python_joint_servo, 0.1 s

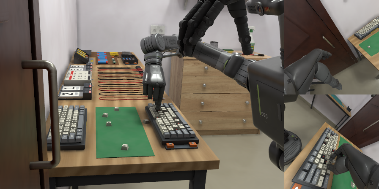R joints 131 60 -104 111 128 -64 -40, 451 -173 55, 0 0 -100, 9 100 0, 3, tips 15 32 125, 16 57 126, 7 44 68, -10 41 60, -21 41 54. L joints 152 55 -83 92 97 -106 39, 462 298 320, 0 0 -100, -100 0 0, 96, tips 15 12 123, 21 -106 124, 4 -106 125, -13 -107 122, -28 -104 102. Torso joints 129. Base. Camera 678 793 387, -17 -94 -29, -99 16 4
right.servo_j([2.279, 1.048, -1.811, 1.937, 2.228, -1.115, -0.691])
right.gripper.move(0.003)
right.move_thumb(0.015, 0.032, 0.125)
right.move_index(0.016, 0.057, 0.126)
right.move_middle(0.007, 0.044, 0.068)
right.move_ring(-0.010, 0.041, 0.060)
right.move_little(-0.021, 0.041, 0.054)
left.servo_j([2.660, 0.958, -1.443, 1.613, 1.697, -1.849, 0.679])
left.gripper.move(0.096)
left.move_thumb(0.015, 0.012, 0.123)
left.move_index(0.021, -0.106, 0.124)
left.move_middle(0.004, -0.106, 0.125)
left.move_ring(-0.013, -0.107, 0.122)
left.move_little(-0.028, -0.104, 0.102)
torso.move(0.129)
base.move(0.000, 0.000, 0.000)

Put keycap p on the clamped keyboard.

right.servo_j([2.269, 1.046, -1.802, 1.943, 2.239, -1.126, -0.720])
right.gripper.move(0.000)
right.move_thumb(0.016, 0.037, 0.123)
right.move_index(0.017, 0.051, 0.124)
right.move_middle(0.006, 0.043, 0.068)
right.move_little(-0.021, 0.040, 0.055)
